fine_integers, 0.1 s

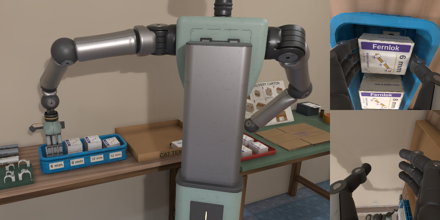R 540 90 977, 58 82 0, 0 0 -100, 49, tips 0 -34 145, 23 33 146, 0 33 147, -23 33 147. L 57 726 880, 0 2 -100, 79 61 1, 80, tips 0 50 145, 23 -48 147, 0 -48 146, -23 -49 147. Base. Camera -1098 -35 1488, 93 19 -30, 21 -98 2
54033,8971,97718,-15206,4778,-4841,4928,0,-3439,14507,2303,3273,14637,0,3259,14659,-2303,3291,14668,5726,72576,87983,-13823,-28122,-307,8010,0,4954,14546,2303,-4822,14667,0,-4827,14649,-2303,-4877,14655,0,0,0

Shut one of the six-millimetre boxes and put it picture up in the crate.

54050,8953,97704,-15187,4783,-4839,4975,0,-3456,14514,2303,3297,14638,0,3210,14653,-2303,3236,14664,5734,72624,84929,-13813,-28106,-363,6563,0,4604,14546,2303,-4622,14667,0,-4627,14649,-2303,-4727,14655,-7,9,-2
